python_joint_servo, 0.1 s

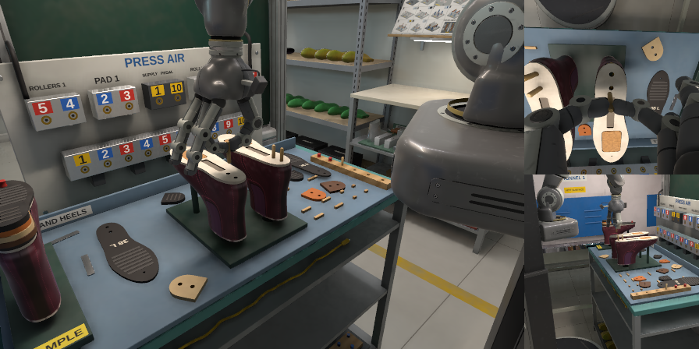R joints 30 22 38 126 -29 42 -60, 485 48 242, 2 5 -100, 36 93 6, 1, tips 0 -14 157, 30 97 176, 0 10 159, -30 97 176. Torso joints 850. Base. Camera 108 547 479, 47 -78 -42, -86 -51 -2
arm.servo_j([0.518, 0.383, 0.667, 2.196, -0.499, 0.740, -1.039])
arm.gripper.move(0.001)
arm.move_thumb(0.000, -0.014, 0.157)
arm.move_index(0.030, 0.097, 0.176)
arm.move_middle(0.000, 0.010, 0.159)
arm.move_ring(-0.030, 0.097, 0.176)
torso.move(0.850)
base.move(0.000, 0.000, 0.000)

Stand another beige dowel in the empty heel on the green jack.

arm.servo_j([0.497, 0.413, 0.650, 2.200, -0.518, 0.698, -1.016])
arm.gripper.move(0.000)
arm.move_thumb(0.000, 0.007, 0.143)
arm.move_middle(0.000, -0.023, 0.133)
